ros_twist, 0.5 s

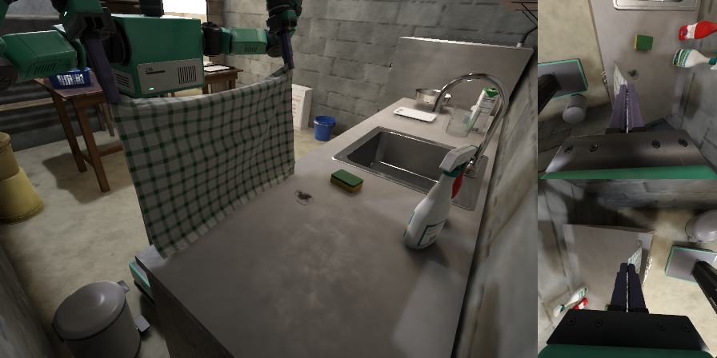R 419 -310 1271, 34 -1 -94, -94 1 -34, 2. L 418 216 1273, 35 0 -94, 94 0 35, 2. Camera 923 -504 1411, -52 67 -53, 77 64 5

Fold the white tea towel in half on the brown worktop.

right_twist: {linear: {x: -0.121, y: 0.001, z: 0.061}, angular: {x: -0.01, y: -0.05, z: 0.00}}
right_gripper: {position: 0.000}
left_twist: {linear: {x: -0.122, y: 0.000, z: 0.062}, angular: {x: 0.01, y: -0.05, z: 0.01}}
left_gripper: {position: 0.000}
